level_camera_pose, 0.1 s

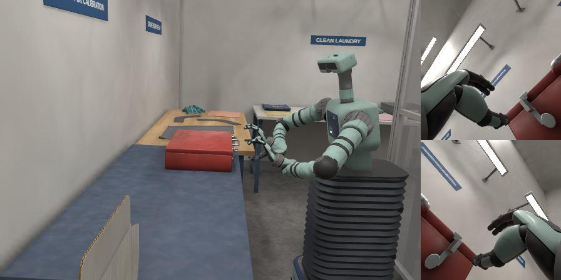R 208 428 1997, -99 11 11, -11 -99 1, 53, tips 12 7 105, 18 72 106, 3 72 105. L 197 431 1668, -99 10 -3, 10 99 0, 51, tips 13 -8 105, 18 -71 106, 4 -71 106. Base. Camera 528, 1 23 97, 100 -4 0
R552607749401511511489401501053t500500500i500500500m500500500 L549608667401510497510599500051t500500500i500500500m500500500 B500500500

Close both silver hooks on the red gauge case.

R554607749401511511489401501060t500494500i500505500m500505500 L551608667401510497510599500059t500506500i500494500m500494500
